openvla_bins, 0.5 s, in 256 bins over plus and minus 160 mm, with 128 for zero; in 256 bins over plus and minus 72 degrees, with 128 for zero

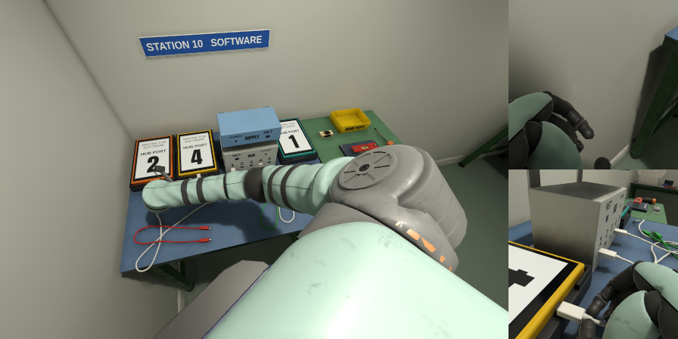R -196 43 749, -17 -1 99, 97 -17 16, 0, tips 14 29 90, 15 46 92, 6 37 62. L -256 448 468, 26 5 96, 96 -14 -25, 14, tips 14 -21 90, 14 -58 91, 5 -37 62. Base. Head -44 51. Camera 658, 3 -60 -80

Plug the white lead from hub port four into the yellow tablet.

126 124 130 128 128 128 2 129 137 123 130 120 122 128 128 126 128 129 127 128 128 128 44 128 128 128 128 128 128 128 128 128 128 128 128 128 128
